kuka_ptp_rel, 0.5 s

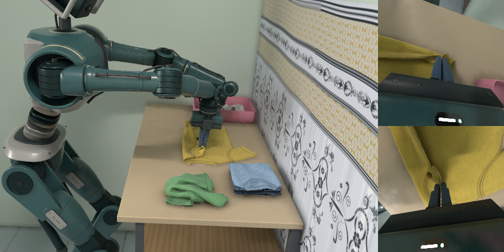R joints 91 1 -110 63 -75 75 -32, 504 26 37, -8 1 -100, 100 1 -8, 5. L joints 82 17 -107 37 114 -114 20, 482 232 47, -69 3 -72, 2 100 3, 3. Torso joints 339. Base. Camera 337 -1340 646, 8 93 -37, 100 -6 6

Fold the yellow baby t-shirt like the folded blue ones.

R: PTP_REL {A1 0.03, A2 0.04, A3 -0.39, A4 0.67, A5 -0.78, A6 -0.93, A7 0.75}
R: GRIP(8.5)
L: PTP_REL {A1 -0.26, A2 -0.27, A3 0.00, A4 -0.56, A5 -0.16, A6 0.11, A7 -0.30}
L: GRIP(17.8)
